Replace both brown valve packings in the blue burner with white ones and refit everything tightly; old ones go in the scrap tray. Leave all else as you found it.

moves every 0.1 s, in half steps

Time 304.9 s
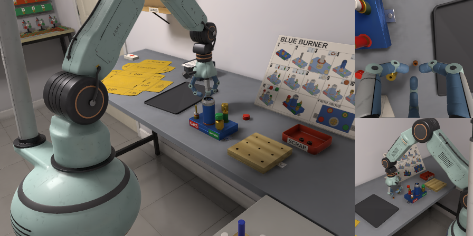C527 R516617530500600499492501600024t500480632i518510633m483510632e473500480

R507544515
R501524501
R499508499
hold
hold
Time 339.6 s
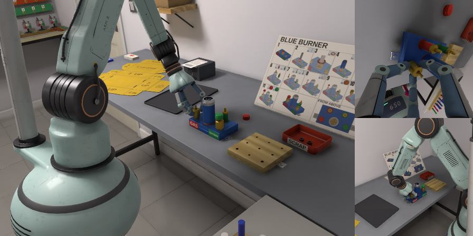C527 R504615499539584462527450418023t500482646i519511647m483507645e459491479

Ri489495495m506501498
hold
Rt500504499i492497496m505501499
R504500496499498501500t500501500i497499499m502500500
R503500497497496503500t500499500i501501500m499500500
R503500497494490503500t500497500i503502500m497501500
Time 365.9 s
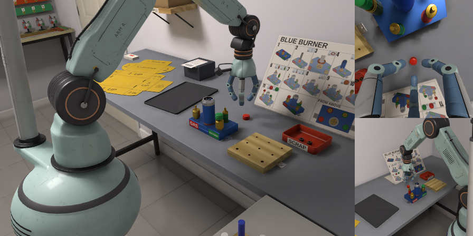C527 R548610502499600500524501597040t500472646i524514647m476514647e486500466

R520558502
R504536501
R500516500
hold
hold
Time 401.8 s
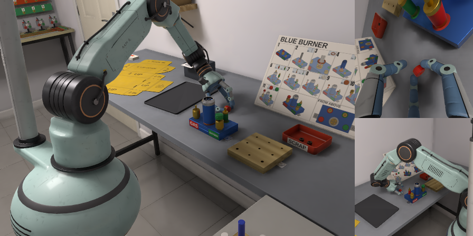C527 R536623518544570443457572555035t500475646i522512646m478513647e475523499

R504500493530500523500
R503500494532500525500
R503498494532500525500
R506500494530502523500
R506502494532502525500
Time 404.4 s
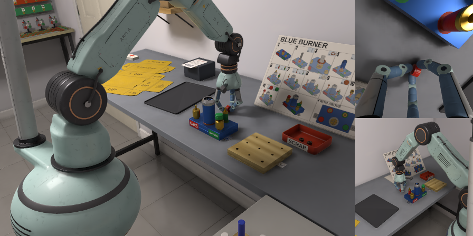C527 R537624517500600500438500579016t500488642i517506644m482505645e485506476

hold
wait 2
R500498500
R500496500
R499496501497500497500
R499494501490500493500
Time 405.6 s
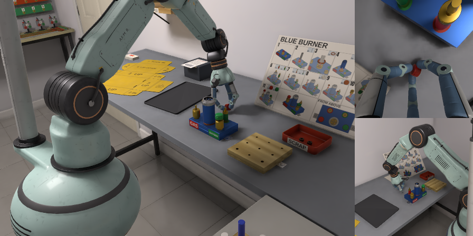C527 R537622518519595475442532575016t500488642i517505645m482505645e480508483

R496500507470500477500
R496500507470498477500
R497502506470498477500
R496504504468500475500
R494504506468500475500
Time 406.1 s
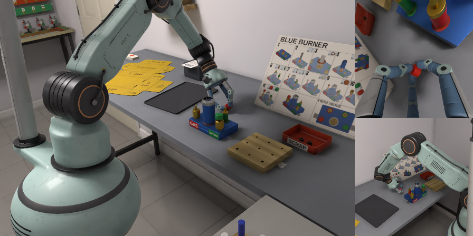C527 R536622518539578450452563561016t500488642i517505645m482505645e476516494

R494506506470500477500
R496506504470500477500
R497506506473498479500
R497508506477498481500
R497508503481500485500
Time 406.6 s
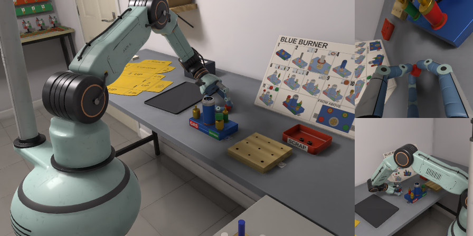C527 R535623520552554434467584543016t500488642i517505645m482505645e473530504

R500506500487500490500
R500504500493500496500
R500504500
hold
hold
hold
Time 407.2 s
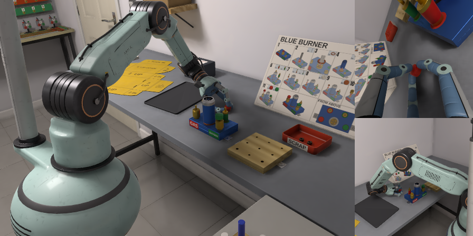C527 R536624519553550432469587539016t500488642i517505645m482505645e473534506

Rt500499501i490498496m510498496
R500502500t500493503i497502499m503502499
Rt500487504i505506501m496506501
Rt500486504i507508502m493508502
Rt500490502i507508502m494508502
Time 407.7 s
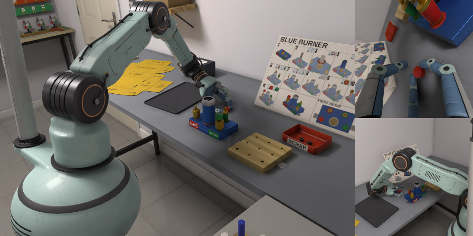C527 R536624519553550432469587539030t500477646i521510646m479510646e473534506

R500498500i504505501
R500498500i502503501m497505501
R500498500m497504501
Rm497504501
R499498501i501501500
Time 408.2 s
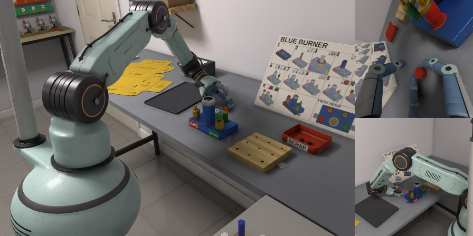C527 R535623519553550432469587539040t500472647i524514647m476514647e473534506

R497498503506500503500
R496498504510500507500i500499500
R497496503516500512500
R500496500522500518500m500502500
R503496497527500521500m501501500
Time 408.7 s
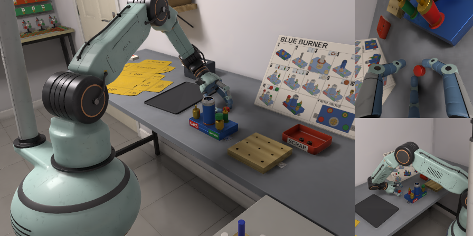C527 R535623520548564440460577550042t500472647i525514647m474516647e473527502

R504496496530500523500m501499500
R501494496530502523500m501498500
R501494496530502523500
R501494499530500523500
R501494499530500523500
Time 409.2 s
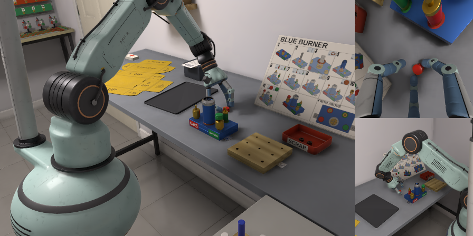C527 R535622520531587461447550568040t500472647i525514647m475514647e476514492

R503496497530500523500
R503496497530500523500
R503496497529500525500
R501496496529500525500
R503496497527502521500
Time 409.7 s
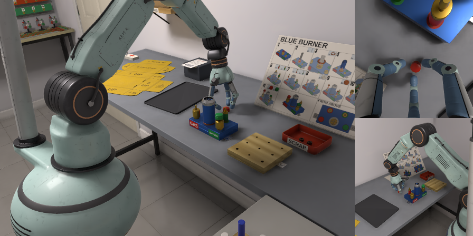C527 R535622520511598486439517577040t500472647i525514647m475514647e480507482

R501494499524502518500
R501496499520500517500
R501498499516500512500
hold
R500500500503500503500
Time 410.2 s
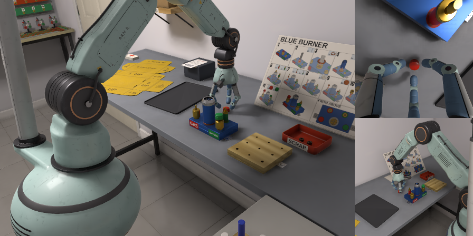C527 R535621520500600500439500579040t500472647i525514647m475514647e483505476

hold
hold
R499514501
R497524503
R497524503
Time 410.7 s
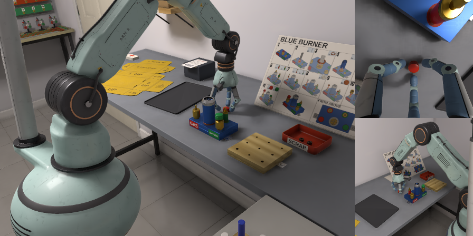C527 R535624521500600500439500579040t500472647i525514647m475514647e484506477

R499516501
R500508500
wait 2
Rt500505500i495498500m505497500
R501502499
Rt500505500i495497500m505497500
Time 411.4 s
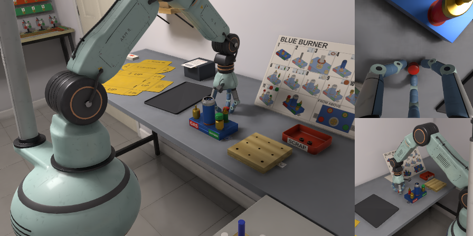C527 R535625521500600500438500579034t500475647i521512647m478512647e484507478

Rt500505500i495497500m505497500
Rt500505500i495497500m505497500
Rt500505500i495497500m505497500
Rt500505500i495497500m505497500
Rt500502499i497498498m503498498
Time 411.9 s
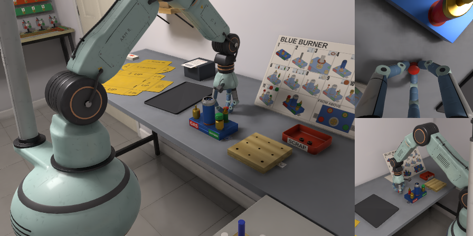C527 R535625521500600500439500579022t500481648i516509648m483509648e484507478

Rt500505497i492496496m507496496
Rt500508495i489493493m511494493
R500496500t500509496i489493494
R500484500m510494495
R499468499500506500500i489494495
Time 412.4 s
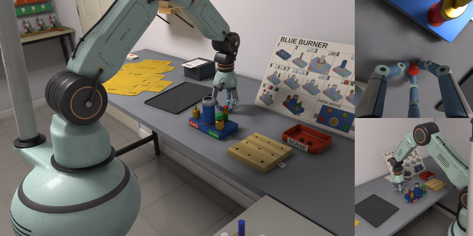C527 R535623520500600500439500579020t500482646i515509646m485509646e484507477

R493452496500516500500
R484446488500524500500
R474450481500532500500
R464458474500536500500
R460460470499536499500
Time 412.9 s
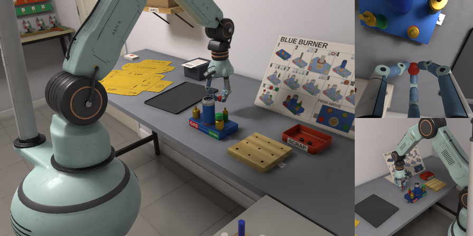C527 R528611516500600501462500593020t500482646i515509646m485509646e477496472

R455462466497536500500
R453462466499536501500
R453464466499536501500
R453464466500536500500
R453466466500536500500
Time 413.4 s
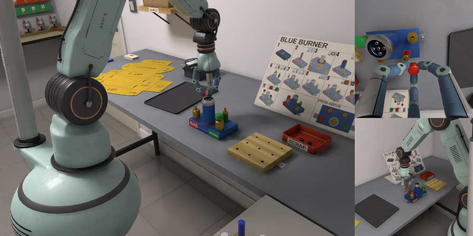C527 R517602507501600500492500600020t500482646i515509646m485509646e465485462

R453470466499536501500
R453482466499536501500
R457502467499534501500
R467520474499526501500
R484534488
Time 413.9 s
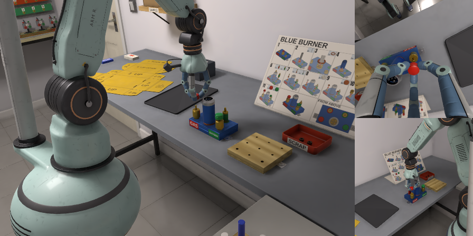C527 R505600498500600500524500597020t500482646i515509646m485509646e457479456

R497530497
R500516500
Ri490493494
hold
hold
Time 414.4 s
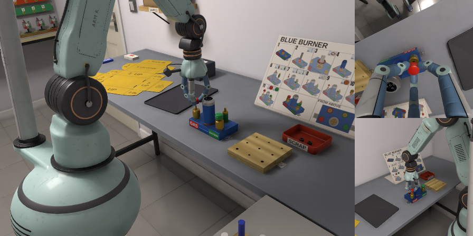C527 R505604498500600500524500597020t500482646i515508646m485509646e459480457

R501504501
R501510501
R500510500
R500510500
R500510500
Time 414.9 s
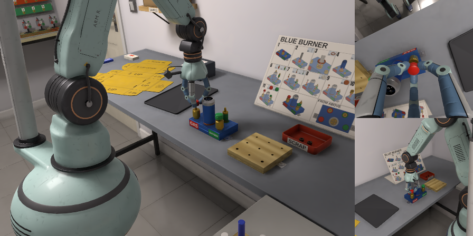C527 R505606498500600500524500597020t500482646i515508646m485509646e460481458

R500510500
hold
R500502500500502500500
Ri490493495m509494496
hold
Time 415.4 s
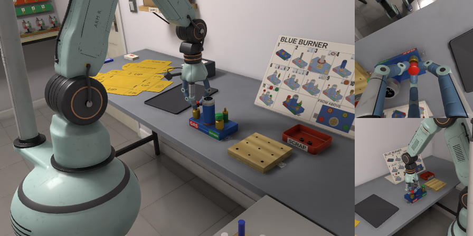C527 R505607498500600500525500597020t500482646i515508646m484509646e460482459

hold
R500504500
R499506499
R499508499
R500508500
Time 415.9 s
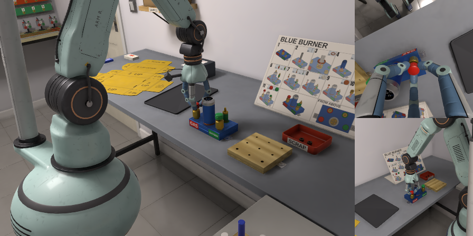C527 R505608498500600500525500597020t500482646i515509646m484509646e461482459

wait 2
Rt500507497i493494496m507495496
Rt500502499i498498499m502498499
Rt500499500i501501500m499501500
Rt500497500i503502500m497502500
Rt500495500i504502500m496502500
hold
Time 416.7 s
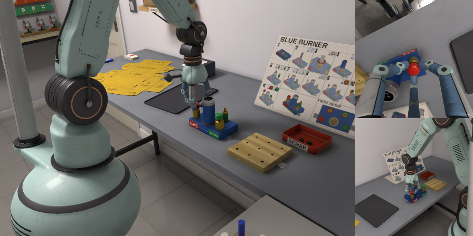C527 R505609498500600500525500597026t500479646i518510646m482511646e461482459

Ri503501500m498501500
R500500500i502501500m499501500
R500498500m499501500
R500488500
R500478500
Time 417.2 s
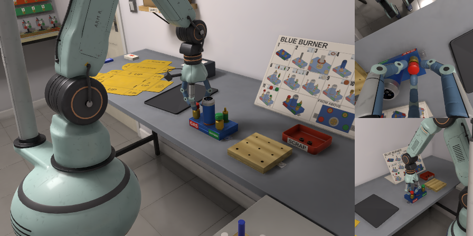C527 R505607498500600500525500597032t500476646i521512646m479512646e461482459

R500476500
R500480500
R500488500
hold
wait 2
Rt500505500i496498500m504498500
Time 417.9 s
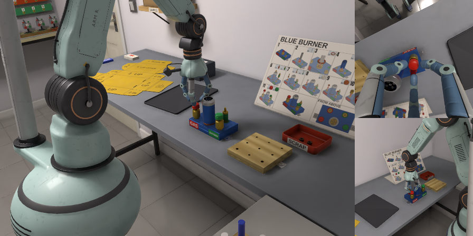C527 R505603498500600500525500597032t500476646i521512646m479512646e458480457

hold
hold
Rt500505500i496498500m504498500
Ri496498500m504498500
Rt500504500i496498500m504498500
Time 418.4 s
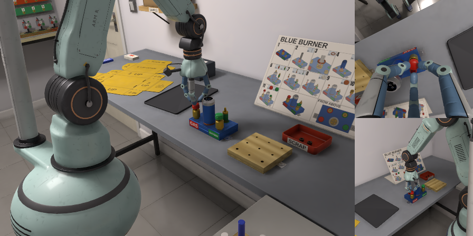C527 R505603498500600500525500597019t500483646i516509646m484509646e458480457

Rt500505500i496498500m504497500
Ri496498500m504497500
Rt500505500i496498500m504497500
Rt500505500i496497500m504498500
Rt500505500i496497500m504498500
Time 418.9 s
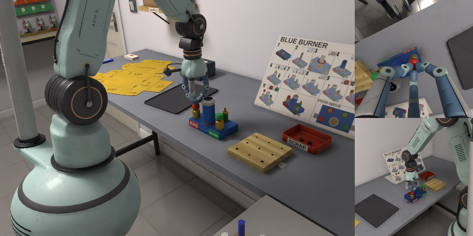C527 R505603498500600500525500597006t500490647i510506647m490506647e458480457

Rt500505500i496497500m504498500
Rt500504500i495498500m504497500
Ri495497500m505497500
R500504500t500505498i494497497m506497497
R500510500t500506497i493496496m506496496
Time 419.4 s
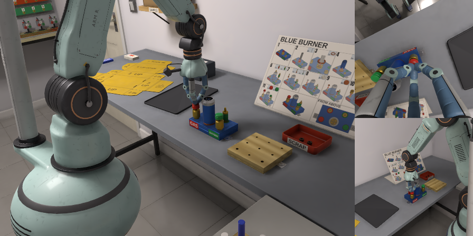C527 R505603498500600500525500597000t500493648i507504648m493504648e459480457

R500514500i494496496
R500520500t500512494i487492492m513492492
R500526500t500524485i472483477m528483477
R500532500t500534473i461477459m539477459
R500534500t500534472i461476456m539477456
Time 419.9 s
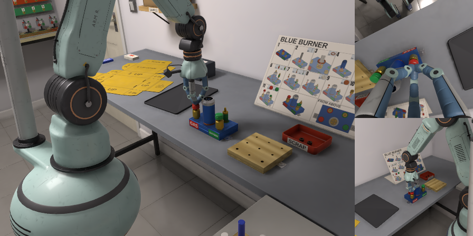C527 R505604498500600500525500597000t500496646i505504646m495504646e459481458

Rm539477457
R500532500i462476457
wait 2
R500520500
R500510500
R500500500
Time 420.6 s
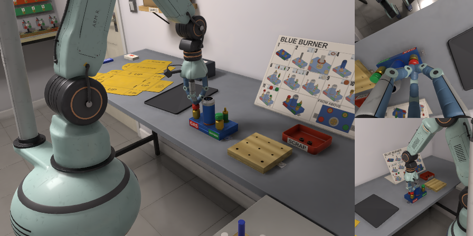C527 R505604498500600500525500597000t500496646i505504646m495504646e459481458

R500492500
R500492500
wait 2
R500500500t500533473i462477458m538477458
Rt500521483i472482473m528483473
Rt500497496i497496493m504497493
Rt500479500i517508500m484509500
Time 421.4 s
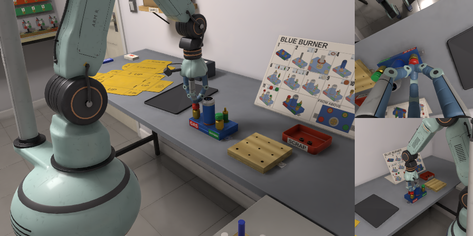C527 R505603498500600500525500597000t500495646i505504646m495504646e458480457

Rt500478501i519511501m482511501
Ri516511503
Rt500493501m491505502
Ri503502501
R500502500i501500500
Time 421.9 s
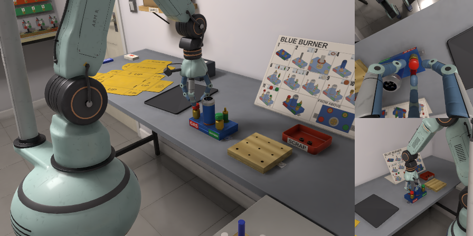C527 R505603498500600500525500597038t500472646i523514646m477514646e458480457

R500510500t500501500
R500520500
R500524500
R500522500
R500514500
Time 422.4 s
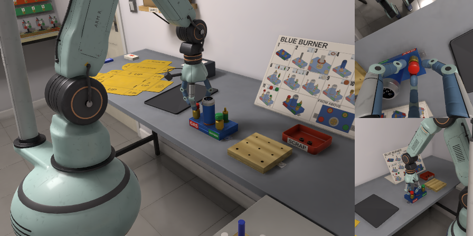C527 R505608498500600500525500597038t500473646i523514646m476514647e461482459

hold
hold
hold
Rt500504500i496498500m505497500
hold
R499500499t500504500i496498500
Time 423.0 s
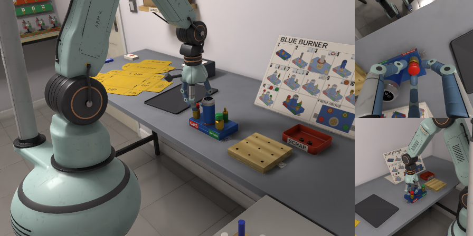C527 R505608498500600500525500597034t500475646i522513646m478513647e461482459

Rt500504500i496497500m505497500
Rt500504500i496497500m505497500
Rt500504500i496497500m505497500
Rt500504500i496498500m500500499
Rt500504500i500501500
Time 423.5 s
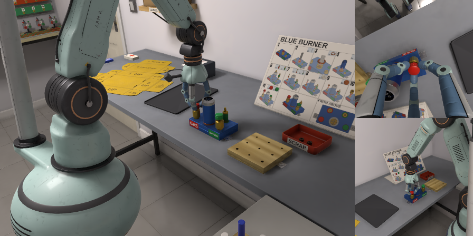C527 R505608498500600500525500597023t500482647i517510647m482511647e461482459

Rt500502499i496498498m506496497
Rt500504498i492495496m511493496
hold
R500500500t500504498i493496497m509495496
hold
R500498500t500505498m509495496
R500496500
hold
R499496499t500506497i491495496m510494495
Rt500507497i490495495m511494495
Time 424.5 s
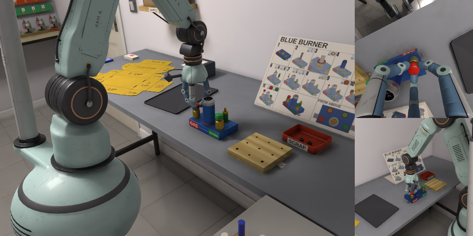C527 R505608498500600500525500597020t500482646i516509646m484509647e461482459

R500496500
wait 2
Rt500503499i495497498m506497498
Rt500501500i499500500m500500499
Rt500498500i502501500m498501500
Rt500496500i504502500m496502500
Rt500489499i509505499m490505499
Rt500489500i510505500m490506500
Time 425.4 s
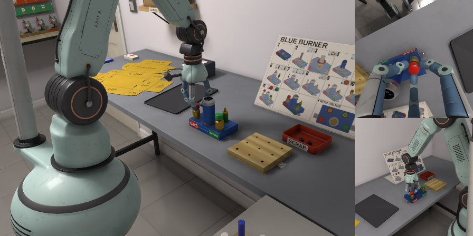C527 R505608498500600500525500597030t500477647i520511647m480512647e461482459

Ri507504500m493504500
Rt500497500m497502500
hold
hold
R500490500
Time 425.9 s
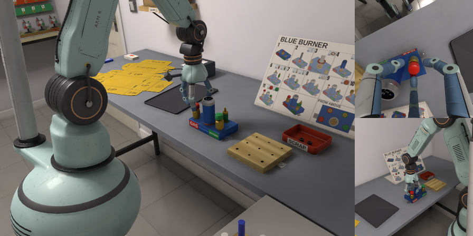C527 R505608498500600500525500597046t500469646i527515647m473516647e461482459

R500472500
R500450500
R500432500
R500420500
R500416500
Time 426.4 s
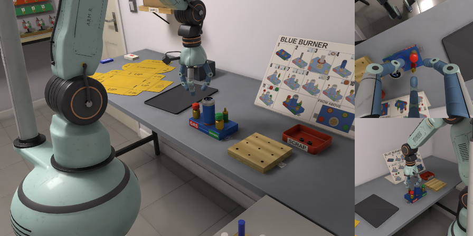C527 R505593498500600500525500597046t500469646i527515647m473516647e454478453

R500426500
R501444501
R501468501
R500486500
hold
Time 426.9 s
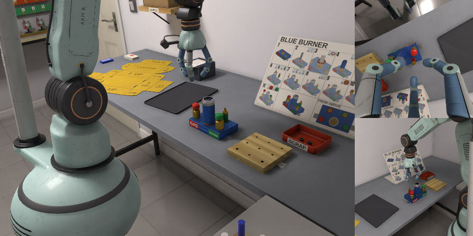C527 R505580498500600500525500597046t500469646i527515647m473516647e449475448

hold
hold
hold
hold
hold
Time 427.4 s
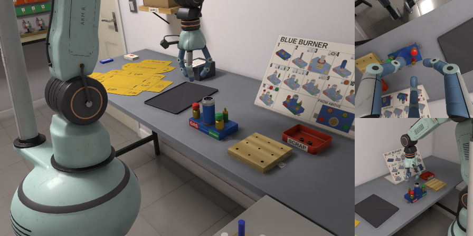C527 R505580498500600500525500597046t500469646i527515647m473516647e449475448

hold
hold
hold
hold
hold
